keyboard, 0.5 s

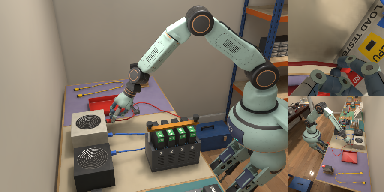R -155 704 1011, -50 86 -12, -83 -51 -22, 20, tips 0 27 99, 10 5 146, -13 7 146. Base. Camera 757, -1 49 87, 100 2 0

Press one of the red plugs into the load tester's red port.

> s1 z4 thumb 0 0 -1 index 6 1 0 middle 6 -1 -1
